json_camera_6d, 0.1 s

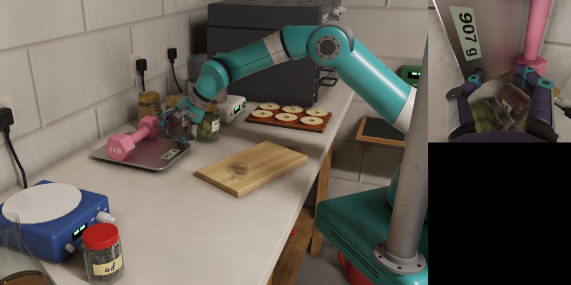R -111 -24 1105, -55 64 54, -73 -68 5, 45, tips 0 -30 122, 10 29 123, -10 29 123. Camera 1372, -1 -92 -40
{"arm": {"position": [-0.111, -0.024, 1.105], "rotation": [-0.402, 0.371, -0.837, -0.734, -0.677, 0.053], "gripper": 0.045, "thumb": [0.000, -0.030, 0.122], "index": [0.010, 0.029, 0.123], "middle": [-0.010, 0.029, 0.123]}}

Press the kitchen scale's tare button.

{"arm": {"position": [-0.111, -0.019, 1.108], "rotation": [-0.402, 0.371, -0.837, -0.735, -0.676, 0.053], "gripper": 0.045, "thumb": [0.000, -0.030, 0.122], "index": [0.010, 0.029, 0.123], "middle": [-0.010, 0.029, 0.123]}}
